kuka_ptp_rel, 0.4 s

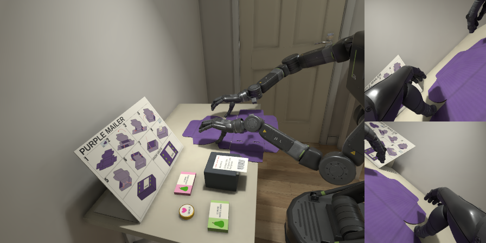R joints 68 39 -90 88 -17 -32 97, 649 -122 861, 58 20 -79, 75 24 62, 74, tips 15 3 124, 21 92 126, 4 92 125, -12 93 122, -27 90 109. L joints 29 14 -26 92 -9 -39 26, 645 131 862, 63 -1 -78, -76 18 -62, 75, tips 15 -2 124, 21 -92 126, 4 -92 125, -12 -92 122, -28 -94 108. Torso joints 274. Base. Camera 409 942 1382, 37 -81 -45, -93 -34 -14

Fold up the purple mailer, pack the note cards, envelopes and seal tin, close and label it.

R: PTP_REL {A1 2.23, A2 0.35, A3 -0.74, A4 0.87, A5 3.27, A6 -0.29, A7 -1.72}
R: GRIP(96.0)
R: SET_thumb({thumb_x 0.6, thumb_y -10.0, thumb_z -2.4})
R: SET_index({index_x 0.0, index_y 8.2, index_z 0.0})
R: SET_middle({middle_x 0.0, middle_y 9.8, middle_z 0.0})
R: SET_ring({ring_x 0.1, ring_y 8.1, ring_z 0.0})
R: SET_little({little_x -0.2, little_y 6.0, little_z -3.1})
L: PTP_REL {A1 1.41, A2 0.49, A3 -0.13, A4 0.90, A5 1.58, A6 -1.85, A7 -0.70}
L: GRIP(65.4)
L: SET_thumb({thumb_x -1.3, thumb_y -16.7, thumb_z 1.5})
L: SET_index({index_x 0.0, index_y 8.7, index_z 0.0})
L: SET_middle({middle_x 0.1, middle_y 9.9, middle_z 0.0})
L: SET_ring({ring_x 0.1, ring_y 9.4, ring_z 0.0})
L: SET_little({little_x 0.6, little_y 8.2, little_z 1.5})
